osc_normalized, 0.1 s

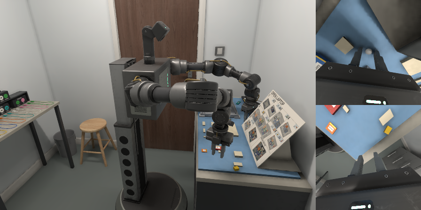R 454 -259 904, 0 0 -100, 93 -36 0, 31. L 655 276 827, 0 -1 -100, -72 -69 0, 35. Base. Camera 415 -1077 1509, -27 88 -40, 96 27 -4

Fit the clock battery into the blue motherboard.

[0.000, 0.000, 0.000, 0.000, 0.000, 0.000, 0.43, 0.000, -0.001, -0.005, 0.000, 0.000, 0.000, 0.37, 0.000, 0.000, 0.000]
